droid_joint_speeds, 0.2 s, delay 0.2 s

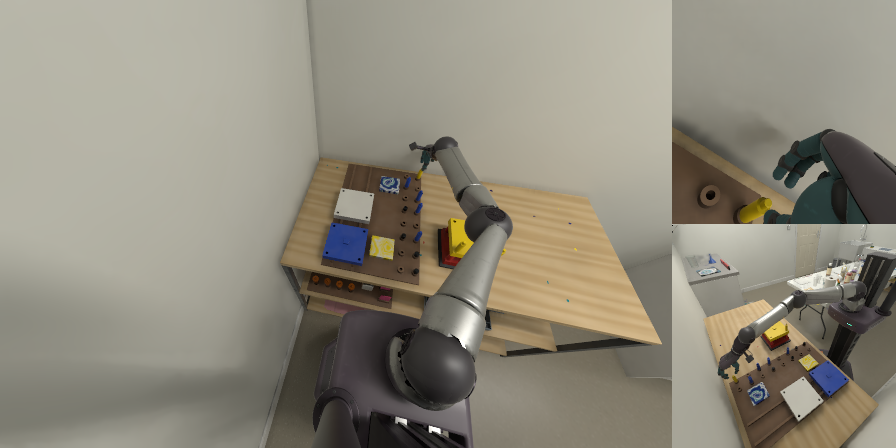R joints 23 92 82 35 82 -43 -159, 860 -57 101, 10 0 -99, 99 -4 10, 29, tips 15 25 125, 24 69 125, 6 69 125, -10 40 66, -21 39 60. Torso joints 727. Base. Camera 13 168 800, 54 12 -84, 21 -98 0

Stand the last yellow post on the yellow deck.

[-0.02, 0.14, -0.07, -0.03, -0.07, 0.15, 0.06, 0.80, 0.000, 0.034, 0.002, 0.000, -0.019, 0.000, 0.000, -0.029, 0.000, 0.000, 0.000, 0.000, 0.000, 0.000, 0.000, 0.000, 0.000, 0.000, 0.00]
